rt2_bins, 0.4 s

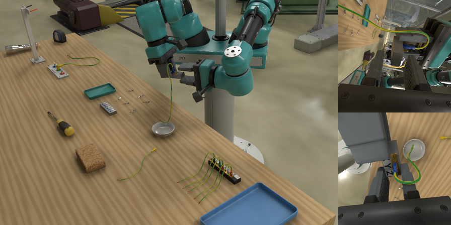R 758 -57 1011, 2 25 -97, 96 -26 -5, 24. L 756 -2 1008, -26 -96 -8, 4 -9 100, 36. Camera 1874 280 1574, -81 -25 -53, -26 96 -6

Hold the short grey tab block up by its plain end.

0 128 128 128 128 128 128 254 126 124 128 128 128 128 181
